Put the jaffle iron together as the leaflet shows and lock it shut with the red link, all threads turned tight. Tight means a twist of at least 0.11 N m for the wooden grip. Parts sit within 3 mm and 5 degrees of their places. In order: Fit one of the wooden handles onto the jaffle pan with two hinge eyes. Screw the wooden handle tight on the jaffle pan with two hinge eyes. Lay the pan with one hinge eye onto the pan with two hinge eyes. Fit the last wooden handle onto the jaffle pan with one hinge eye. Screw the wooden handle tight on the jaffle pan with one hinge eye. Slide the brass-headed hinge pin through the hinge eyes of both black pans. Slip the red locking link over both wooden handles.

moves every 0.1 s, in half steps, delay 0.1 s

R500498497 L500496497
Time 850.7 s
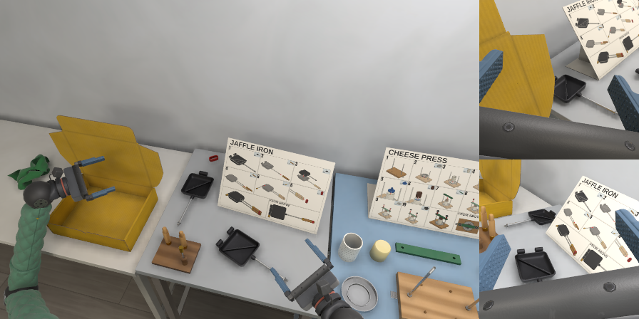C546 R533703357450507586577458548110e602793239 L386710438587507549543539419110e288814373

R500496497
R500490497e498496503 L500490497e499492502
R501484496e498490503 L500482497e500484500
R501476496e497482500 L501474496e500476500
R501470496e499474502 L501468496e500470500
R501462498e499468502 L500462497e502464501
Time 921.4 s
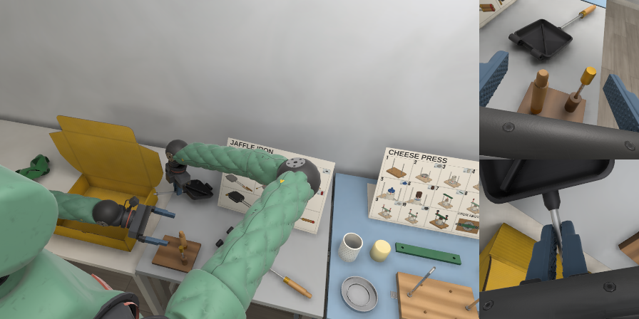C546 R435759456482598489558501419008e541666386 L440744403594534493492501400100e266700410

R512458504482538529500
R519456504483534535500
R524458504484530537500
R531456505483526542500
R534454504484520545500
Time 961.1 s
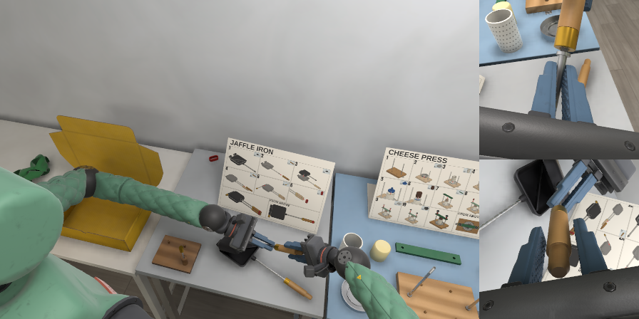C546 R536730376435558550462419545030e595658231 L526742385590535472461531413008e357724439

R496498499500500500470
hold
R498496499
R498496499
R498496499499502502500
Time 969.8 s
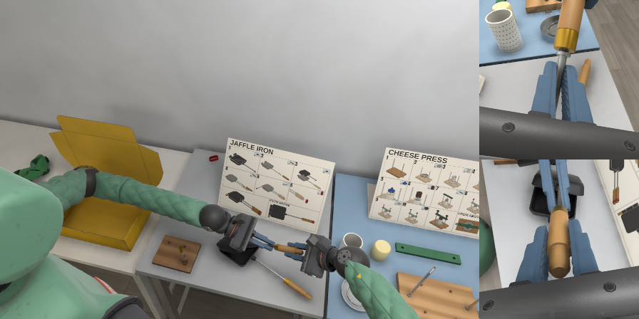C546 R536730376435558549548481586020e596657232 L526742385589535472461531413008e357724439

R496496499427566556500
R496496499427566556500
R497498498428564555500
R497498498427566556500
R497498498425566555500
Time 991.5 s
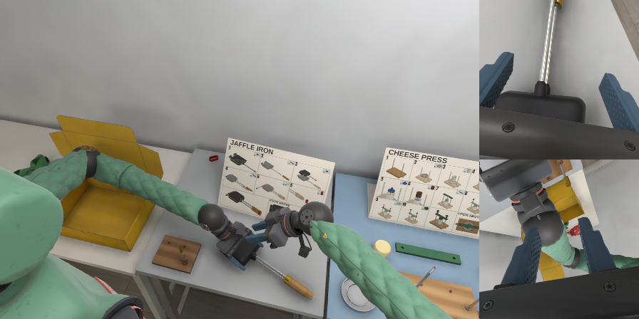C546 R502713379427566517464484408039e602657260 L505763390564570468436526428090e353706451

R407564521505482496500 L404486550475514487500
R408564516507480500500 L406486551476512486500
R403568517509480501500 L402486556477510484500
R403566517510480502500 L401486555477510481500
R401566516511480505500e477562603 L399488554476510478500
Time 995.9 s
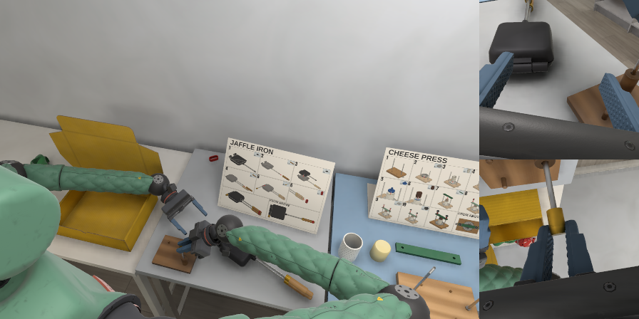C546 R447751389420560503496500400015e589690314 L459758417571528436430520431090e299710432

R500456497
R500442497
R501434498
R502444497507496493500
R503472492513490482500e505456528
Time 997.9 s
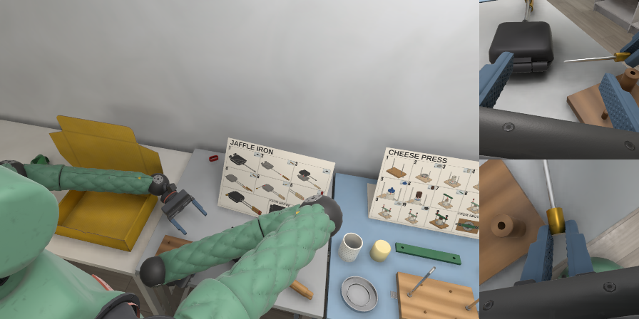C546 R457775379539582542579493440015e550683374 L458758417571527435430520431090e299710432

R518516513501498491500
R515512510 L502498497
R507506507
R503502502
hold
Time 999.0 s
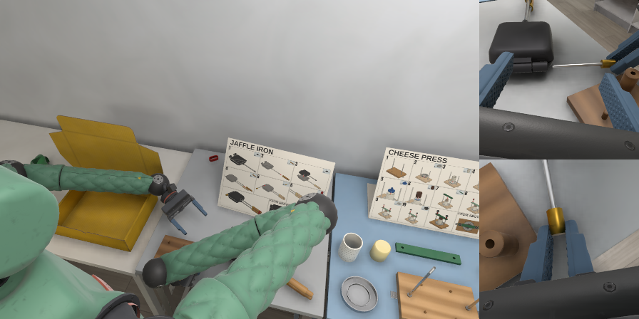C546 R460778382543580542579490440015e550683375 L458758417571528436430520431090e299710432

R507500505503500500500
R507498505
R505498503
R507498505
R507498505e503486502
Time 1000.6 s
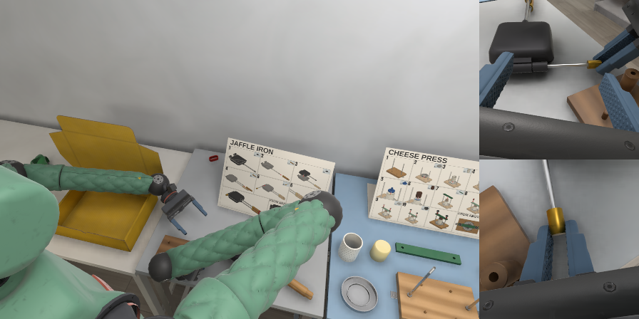C546 R465779388543580543579490440015e552680374 L458758417571528436430520431090e299710432

R515498518
R518498520
R522498525e515476496
R525498530e515472496
R526496533e516474494
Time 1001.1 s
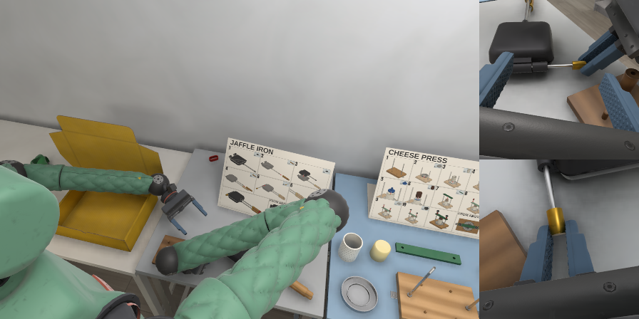C546 R470779395543580543579490440015e556675372 L458758417571528436430520431090e299710432

R524496529e515480493
R522498525e512484494
R518496520e509488494
R511496512e508492496
R508498506e504494498
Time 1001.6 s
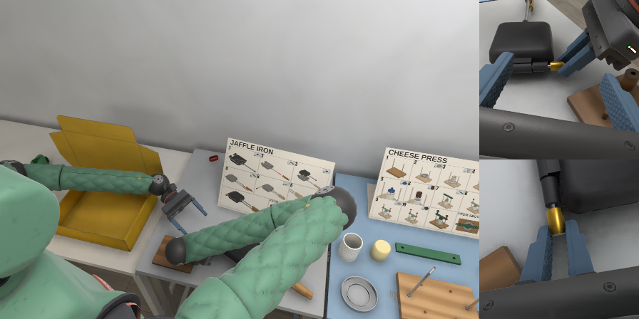C546 R475779401543580543579490440015e559671371 L458758417571528436430520431090e299710432

hold
R503498500
hold
hold
R501498498500500500510
R501498498500500500505
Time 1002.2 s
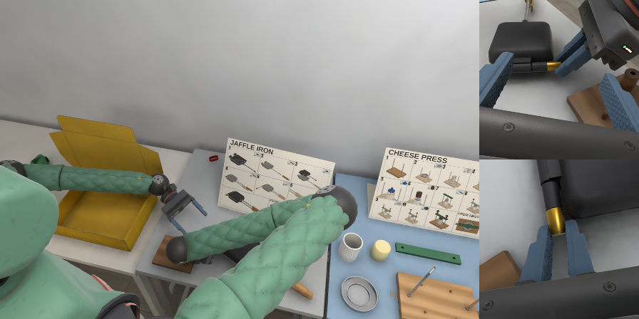C546 R475778401543580543579490440015e559670371 L458758417571528436430520431090e299710432

hold
hold
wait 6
R500498497
R497498493
R491498484
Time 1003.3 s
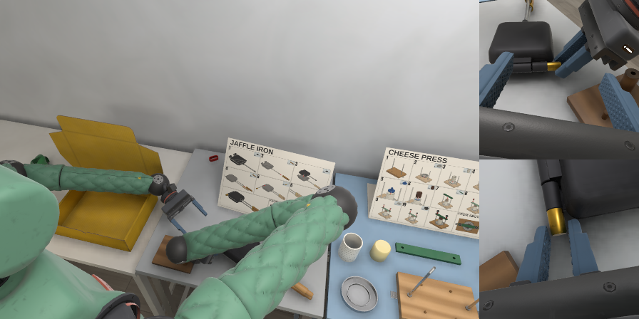C546 R475778401543580543579490440020e559671371 L458758417571528436430520431090e299710432

R484498474
R477492467
R475482463e488504511
R481466472500502500500
R491448489499504502500
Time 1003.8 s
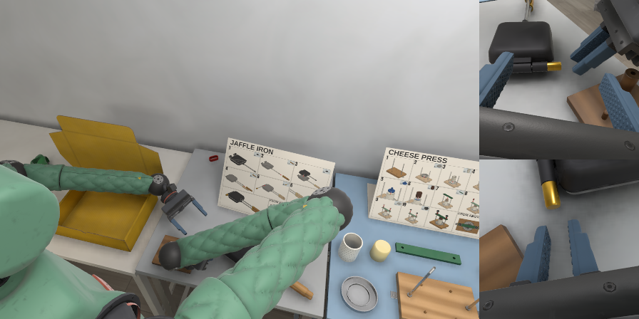C546 R470775394543580543579490439020e557673373 L458758417571528436430520431090e299710432

R510434514498508503500
R529430542498514506500e531442483
R539432566497518508500e536436479
R541436585497520508500e531444480
R537444597497522508500e518456488
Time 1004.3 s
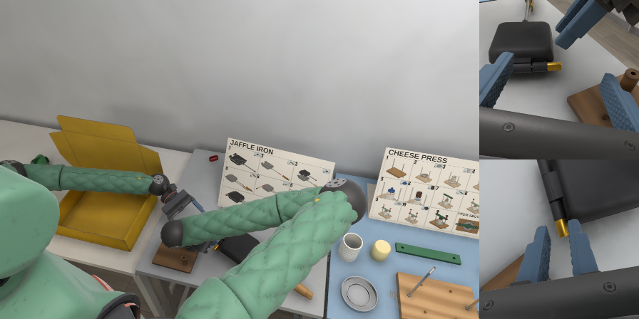C546 R476759407544583535571492430020e564659368 L459758417571528436430520431090e299710432

R526456603497522508500e500470503
R514468610498522506500e487488515
R503478614498522506500e471502528
R492492614499520504500e454514541
R484502613500518503500e444516549
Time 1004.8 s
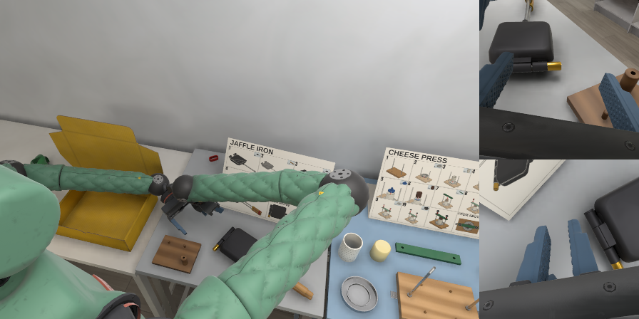C546 R479752437545586524556494417020e559656373 L458758417571528436430520431090e299710432

R477510613500516503500
R472516617502516504500
R469522615503514502500
R467522611503512500500
R465526610503512500500e402534556
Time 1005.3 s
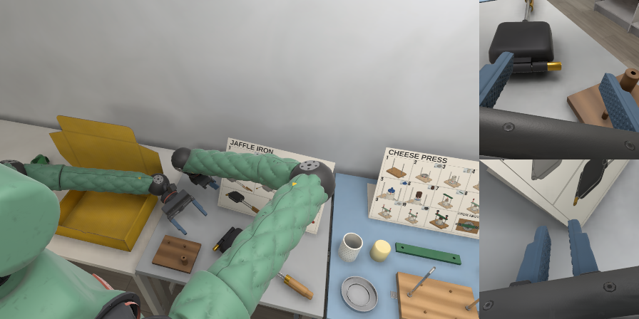C546 R473756464546587518545495411020e546661384 L458758417571528436430520431090e299710432

R465526612506510499500
R467526611506508499500
R467526611506508499500
R468524612506508499500
R472524614507506497500
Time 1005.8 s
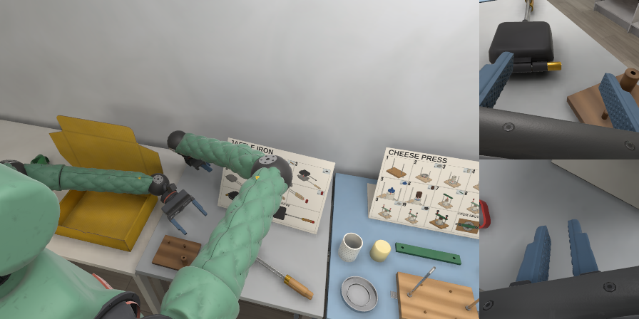C546 R464764498548586515535497406020e515671399 L458758417571528436430520431090e299710432

R475520609505504496500
R477516599505504496500
R483510573
R490506546506500499500
R497500525
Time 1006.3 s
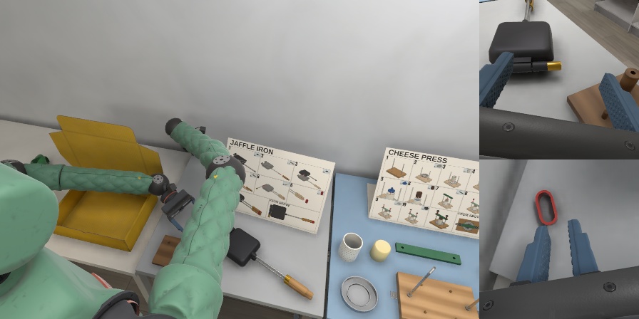C546 R458769521550585515531499405020e486678404 L458758417571527435430520431090e299710432

hold
R502498497501500498500
R501498496
hold
hold
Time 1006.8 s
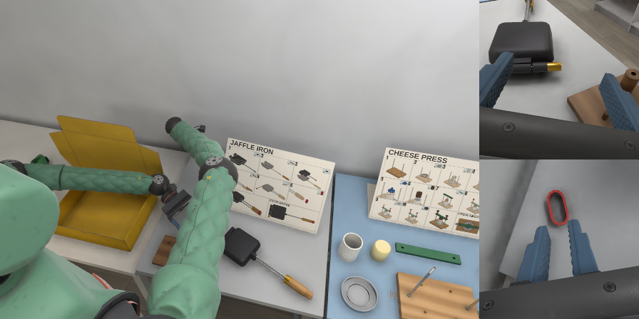C546 R458769522550585516531499405020e483679405 L458758417571528436430520431090e299710432

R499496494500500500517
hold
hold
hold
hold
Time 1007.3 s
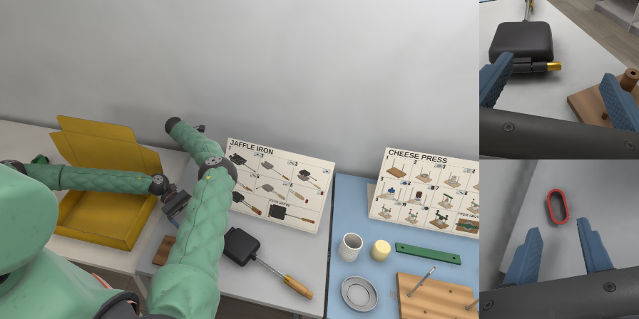C546 R458769522551585516531499405037e483679405 L458758417571528436430520431090e299710432

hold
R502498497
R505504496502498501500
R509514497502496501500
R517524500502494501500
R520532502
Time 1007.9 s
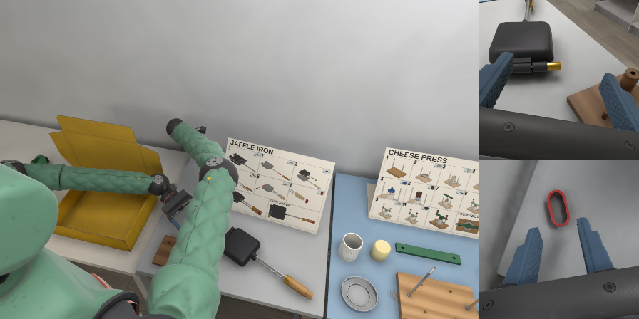C546 R460772523550585518534500406037e484680404 L458758417571528436430520431090e299710432

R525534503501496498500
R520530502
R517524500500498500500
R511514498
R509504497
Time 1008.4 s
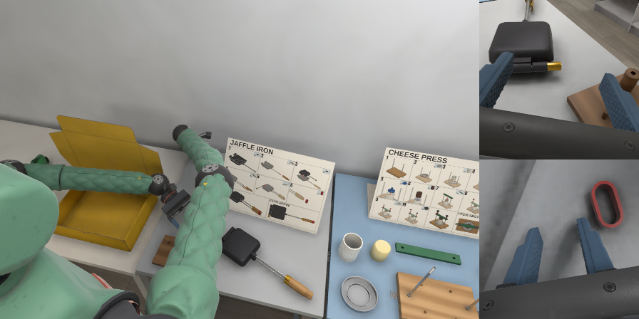C546 R465780524550585519535500406037e480685403 L458758417571528436430520431090e299710432

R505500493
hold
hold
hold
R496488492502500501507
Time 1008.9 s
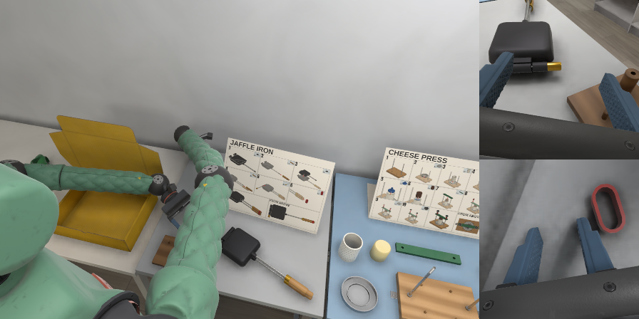C546 R465781524550585519536500407037e480686403 L458758417571528436430520431090e299710432

R491480491
R484464489
R475452483500498500500
R479446471499494502500
R490452459498490503500
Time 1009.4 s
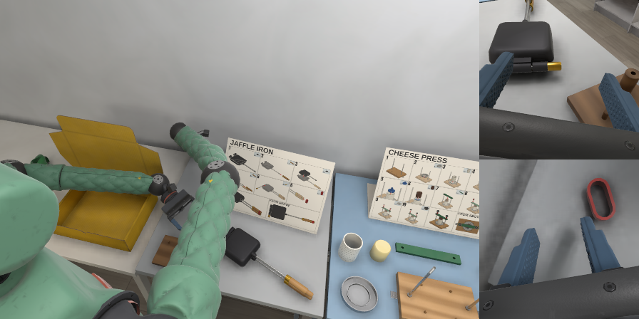C546 R461773521549585520537501407044e488680403 L458758417571528435430520431090e299710432

R508466447498488503500
R520482443500488500500
R523492453502492497500
R516498470503496495500
R508500486
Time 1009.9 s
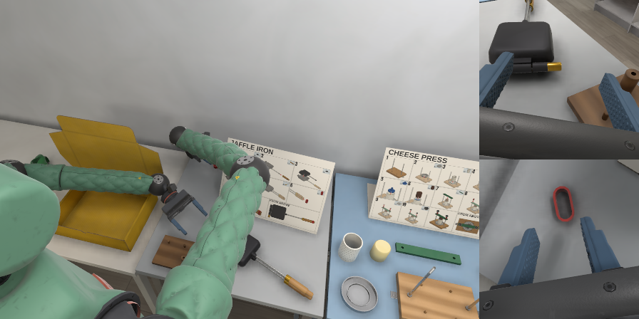C546 R464769510548584525545501411044e507674401 L459758417571528436430520431090e299710432

R503498492
hold
hold
hold
hold
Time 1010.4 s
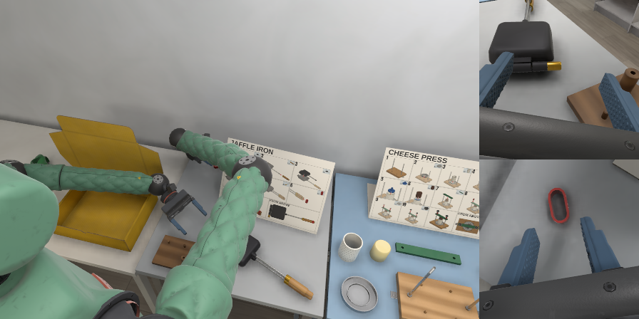C546 R464769510548584525545501411044e508674400 L458758417571528436430520431090e299710432

R502496497
hold
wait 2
R504500498500500500493
R507506500
R512520504
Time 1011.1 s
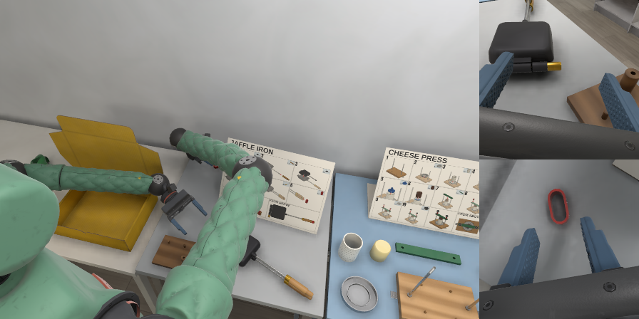C546 R465769510548584525545501411042e508674400 L458758417571528436430520431090e299710432

R517528507498500499500
R521534508
R523536509
R521532505
R515520503
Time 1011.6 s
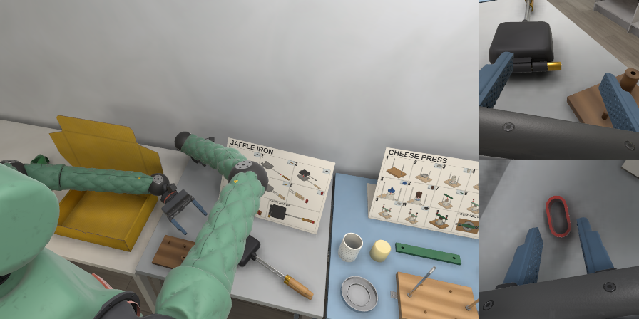C546 R470778513549584524545499411037e504680400 L458758417571528436430520431090e299710432

R509510501
R506504499
hold
hold
R500496497
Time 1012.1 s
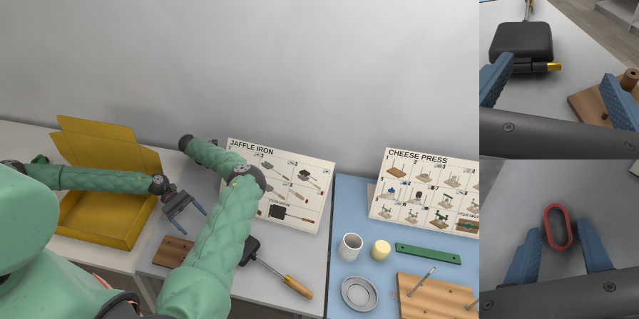C546 R471781513549584524545500411037e504682400 L458758417571528436430520431090e299710432

hold
hold
hold
R501496496500500500463
hold
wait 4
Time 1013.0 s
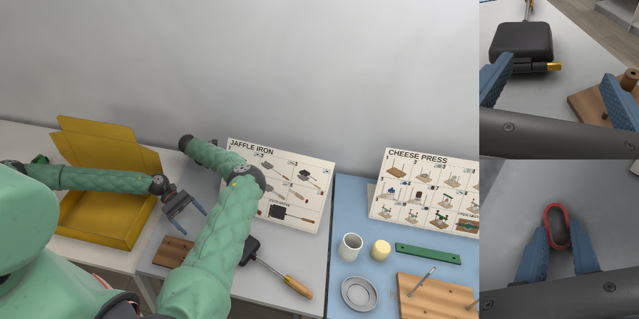C546 R471781513549584524545499411023e504682400 L458758417571528436430520431090e299710432

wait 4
R501492498
R501486498
R499474492502502501500
R495460479502502504500
R491450460504502508500
R486446436508504513500e560472488
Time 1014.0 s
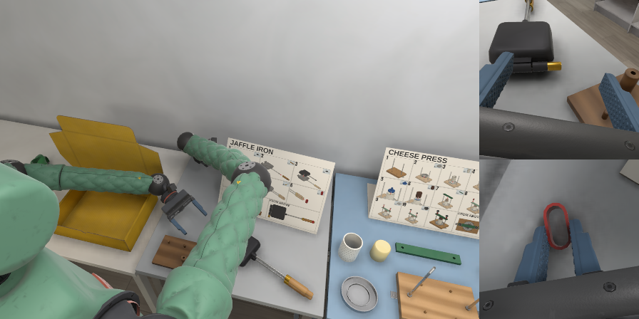C546 R470774510547585525544503410023e511677399 L458758417571528435430520431090e299710432

R479450415509508518500e574474478
R475452400510510521500
R479456390511510522500
R487458389512510525500
R501462384511510527500
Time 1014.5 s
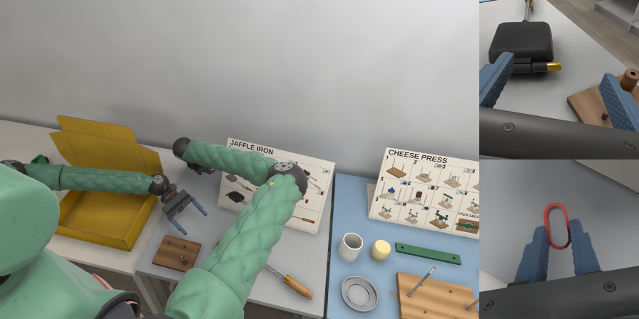C546 R465762485533589532535520408023e537670388 L458758417571528436430520431090e299710432

R515466384511512527500e600508431
R530472387511512527500e601508422
R541476392508512527500e597514414
R552480395508512527500e599518401
R563484395508512527500e601518387
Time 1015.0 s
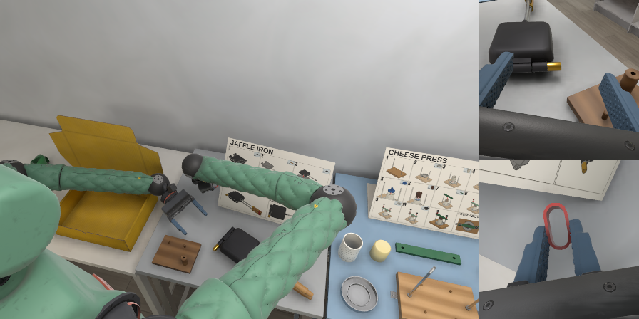C546 R473755457515592537519535408023e564671365 L459758417571528436430520431090e299710432

R570488403508512527500e593518380
R577492407506512526500e588512374
R582496411504512525500e581512366
R584498415504510525500e571510364
R588502420504510525500e564504359
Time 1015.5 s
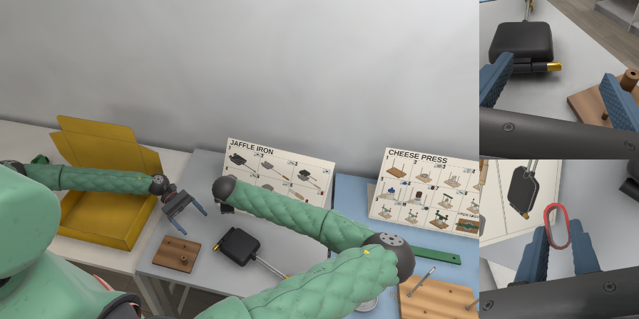C546 R492754433497591542500542409023e587674330 L459758417571528436430520431090e299710432

R591504422504510525500e555496358
R594504422503512524500e549490356
R593508423503512524500e538486361
R593510426502510526500e529486364
R596510428502510526500e522476371
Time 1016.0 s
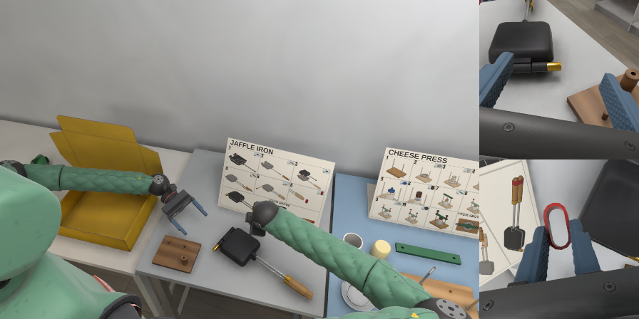C546 R516756413482587546482543412023e599671292 L459758417571528436430520431090e299710432

R594514429502510526500e515474381
R591514429502510526500e508474386
R592516428499510526500e503476395
R589516428499510526500e498478406
R587518424499510529500e493482412
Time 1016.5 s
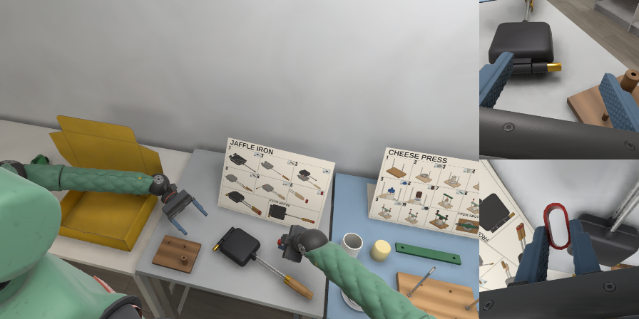C546 R541760395466581549464537414023e601664260 L459758417571528436430520431090e299710432

R584520422498510530500
R579522418497510532500
R568522416496510534500
R557524411495510535500
R546526403494508540500
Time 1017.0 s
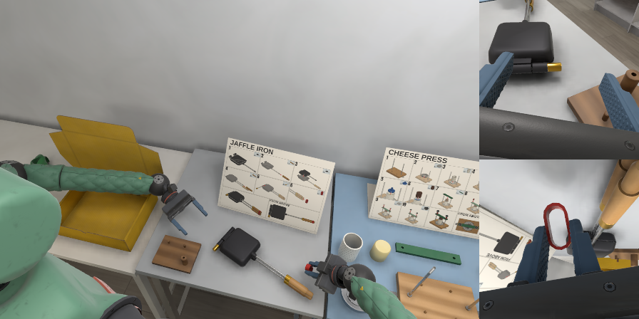C546 R561767373449570551447521418023e597661238 L459758417571528436430520431090e299710432

R531526407494508540500
R513522421495506535500
R500522441495506528500
R490518469497504518500
R486514488499500509500
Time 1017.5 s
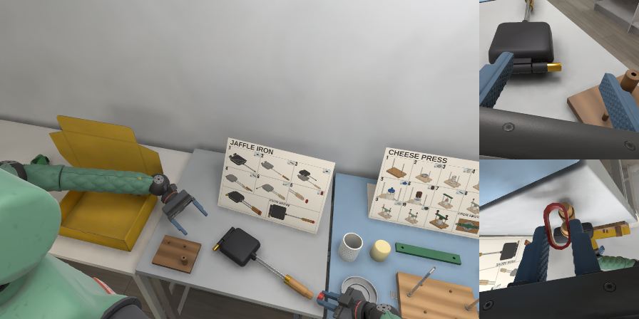C546 R565774355434555552439502421023e595661230 L459758417571528436430520431090e299710432

R488508499498500503500
R492504501
hold
hold
hold
R497496500
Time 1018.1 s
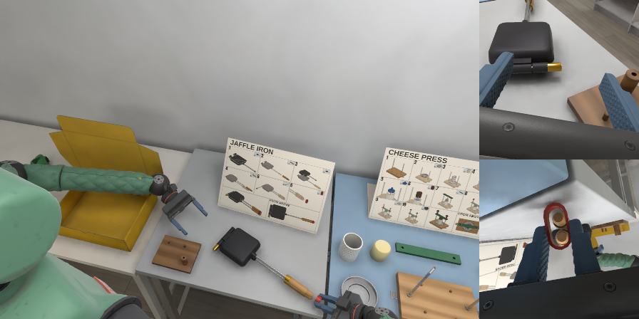C546 R564775355434555551439500421023e595662231 L459758417571528436430520431090e299710432

hold
hold
R493498503
hold
R496496502
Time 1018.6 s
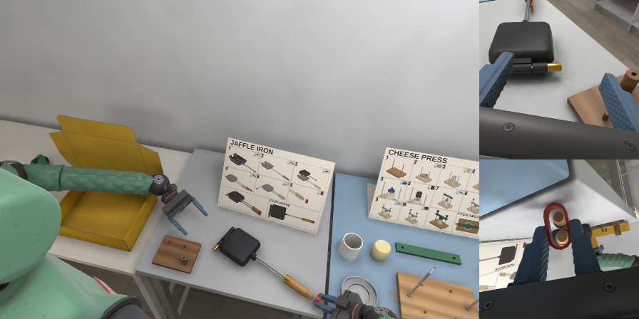C546 R563776355434555551439500421023e595662232 L459758417571528436430520431090e299710432

hold
hold
R496498499
hold
R492498501500498500500
R489496502
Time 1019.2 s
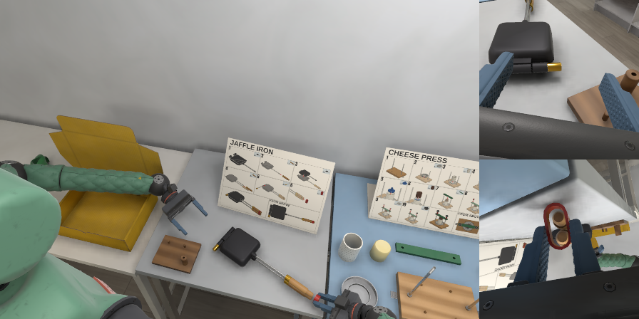C546 R563776356433555551440500420023e595663232 L459758417571528436430520431090e299710432

R487496505
R488496506
R487498508
R485498507
R484496509
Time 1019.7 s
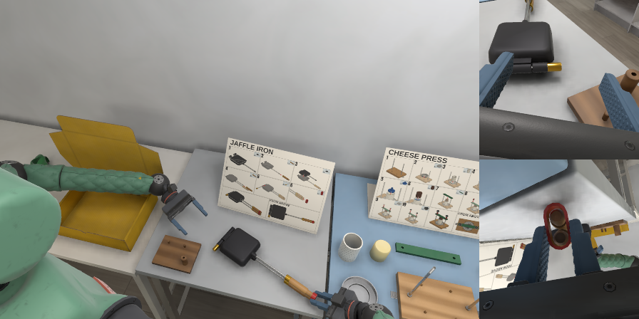C546 R560776358433555550440500420023e595663233 L459758417571528436430520431090e299710432

R484496509
R484496509
R485496507
R488496506
hold
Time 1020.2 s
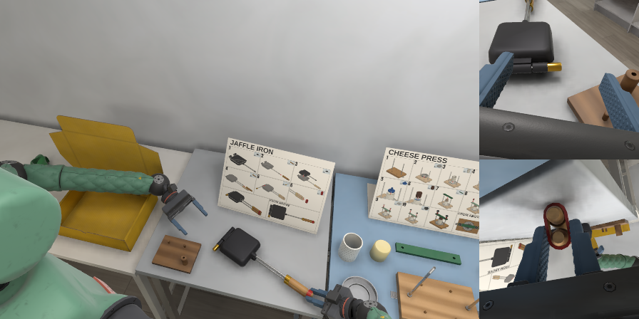C546 R557776360433555550440500420023e596664235 L459758417571528436430520431090e299710432

R494496501
hold
hold
R498498499500500500515
hold
hold
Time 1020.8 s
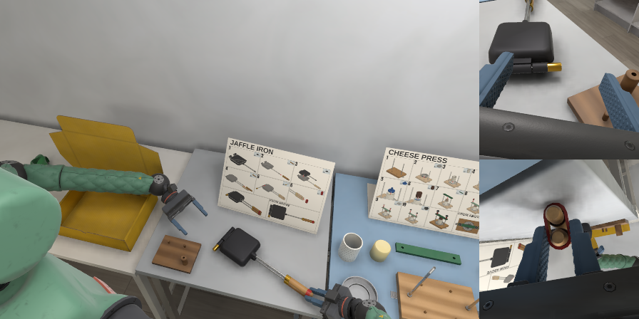C546 R556776360433555550440500420038e596665235 L459758417571528436430520431090e299710432

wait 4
R500494497
R503490495
R511484488
R516476484
R520464482
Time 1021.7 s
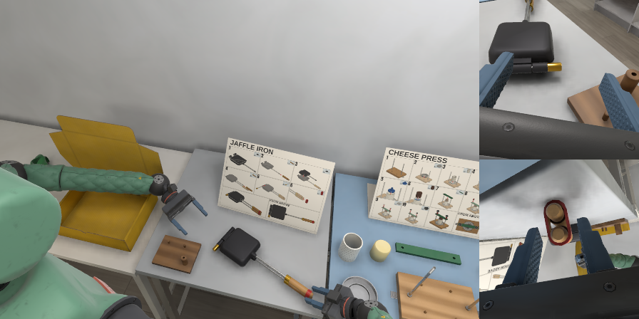C546 R558774359433555550440500420038e595663233 L459758417571528436430520431090e299710432

R521452483
R518436485
R512428486
R510426490
R509436491
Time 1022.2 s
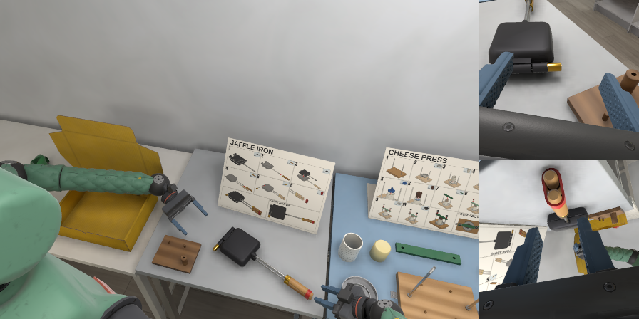C546 R563760355433555550440500420038e593654224 L459758417571528436430520431090e299710432

R505452493
R502470497
hold
R498494499
hold
